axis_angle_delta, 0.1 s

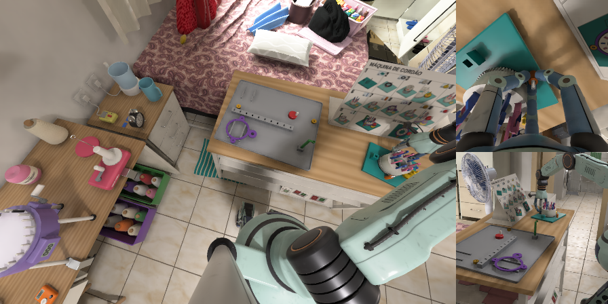R 484 -470 39, 1 0 -100, 25 -97 1, 12, tips 0 -12 146, 13 7 146, -13 7 146. Base. Camera 26 225 704, 35 10 -93, 26 -96 0

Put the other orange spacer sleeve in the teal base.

position: 0.0 0.0 -0.1; rotation: -0.59 -0.74 -0.32 0.1; gripper: 1.7; thumb: 0.0 -0.3 0.0; index: 0.3 0.2 0.0; middle: -0.3 0.2 0.0
